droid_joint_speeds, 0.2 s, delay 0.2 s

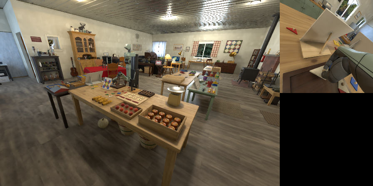R joints -6 -8 138 -31 -104 41, 440 -53 66, 1 -1 -100, 65 -76 1, 0, tips 20 42 148, 22 69 150, 8 53 80, -14 49 71. Torso joints 598. Base. Camera 1854 1596 756, -76 -53 -38, -59 81 3

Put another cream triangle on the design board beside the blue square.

[-0.02, -0.03, -0.08, -0.02, 0.07, 0.11, 1.00, 0.000, 0.000, 0.000, 0.000, 0.000, 0.000, 0.000, 0.000, 0.000, 0.000, 0.000, 0.000, 0.000, 0.000, 0.000, 0.00]
